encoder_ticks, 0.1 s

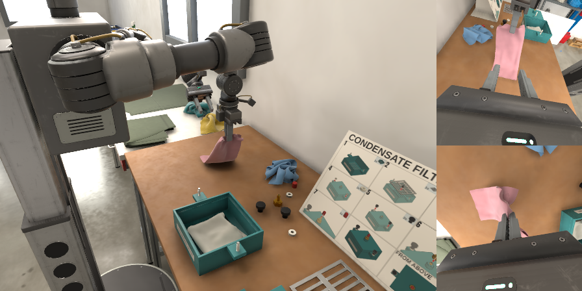R joints 95 -5 -111 84 -69 7 -2, 499 22 975, 1 1 -100, 2 -100 -1, 3. L joints 76 59 -99 97 -30 38 46, 497 240 1008, -1 -87 -50, -100 1 0, 40. Torso joints 831. Base. Camera 80 -813 1454, 36 80 -48, 91 -41 0
3128,1991,788,3002,1265,2124,2028,3,2910,2725,918,3148,1706,2481,2575,40,831,0,0,2048

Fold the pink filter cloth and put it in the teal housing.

3172,1988,806,3017,1241,2166,2024,3,2908,2723,917,3145,1708,2481,2573,40,834,0,0,2048
